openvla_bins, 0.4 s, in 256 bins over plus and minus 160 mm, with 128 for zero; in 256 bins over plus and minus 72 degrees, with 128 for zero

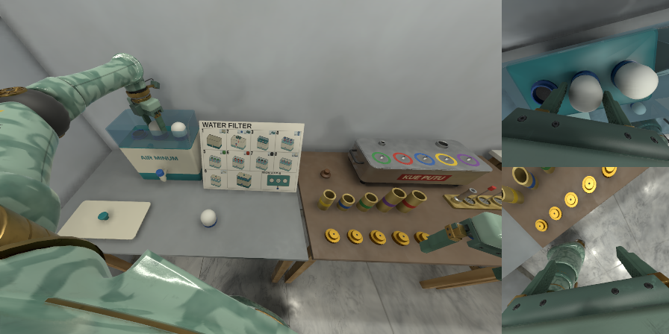R 421 183 331, 0 67 74, 91 30 -27, 110. L -376 -158 669, 1 66 75, 88 35 -32, 66. Base. Head 24 48. Camera 639, 0 -67 -74

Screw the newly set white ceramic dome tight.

128 128 128 128 128 128 255 128 128 128 127 77 69 152 128 128 128 128 128
